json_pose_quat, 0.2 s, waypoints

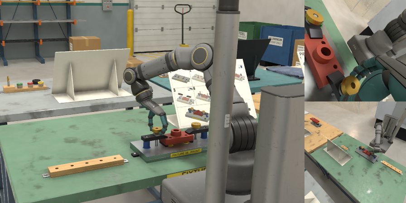R 412 83 89, -1 0 -100, -93 -37 1, 38, tips 13 14 105, 20 64 106, 5 65 106. Base. Camera -764 694 578, 86 -43 -28, -44 -90 2
{"arm": {"position": [0.412, 0.083, 0.089], "rotation": [0.003, 0.828, -0.560, -0.004], "gripper": 0.038, "thumb": [0.013, 0.014, 0.105], "index": [0.020, 0.064, 0.106], "middle": [0.005, 0.065, 0.106]}, "base": [0.000, 0.000, 0.000]}

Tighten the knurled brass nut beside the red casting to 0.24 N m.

{"arm": {"position": [0.413, 0.082, 0.093], "rotation": [0.002, 0.841, -0.542, 0.001], "gripper": 0.028, "thumb": [0.013, 0.019, 0.105], "index": [0.020, 0.058, 0.106], "middle": [0.005, 0.059, 0.106]}}
